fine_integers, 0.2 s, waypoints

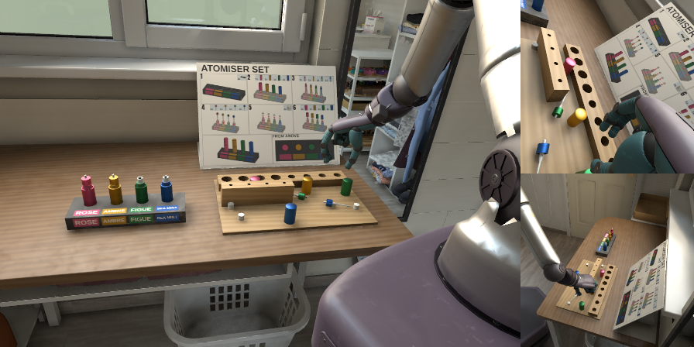R 556 -233 104, 4 2 -100, 88 47 4, 37, tips 15 20 124, 24 73 125, 6 73 126, -10 40 66, -22 39 59. Camera -31 339 479, 76 -45 -47, -48 -87 7
55614,-23306,10400,16058,26706,523,3739,1465,2035,12447,2393,7281,12514,578,7266,12551,-995,4034,6592,-2156,3908,5927

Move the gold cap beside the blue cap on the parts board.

57344,-19833,10384,12141,28790,630,3742,1478,1954,12452,2389,7267,12512,576,7273,12548,-998,4034,6593,-2106,3919,5912
